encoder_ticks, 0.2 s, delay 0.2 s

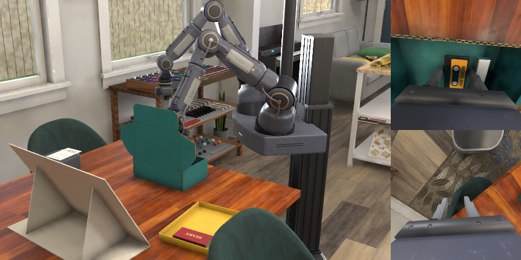R joints -23 37 -29 102 -5 44 -1, 459 -216 146, 0 0 -100, -6 100 0, 40. L joints -26 64 -47 98 40 34 11, 476 217 17, 0 0 -100, -70 72 0, 63. Torso joints 510. Base. Camera 679 1842 734, -16 -94 -31, -99 17 0
1781,2470,1715,3213,1996,2551,2039,40,1756,2780,1518,3160,2498,2440,2170,63,510,0,0,2048

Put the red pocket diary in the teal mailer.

1781,2469,1715,3213,1996,2551,2039,40,1650,2662,1415,3192,2417,2555,2218,63,510,0,0,2048
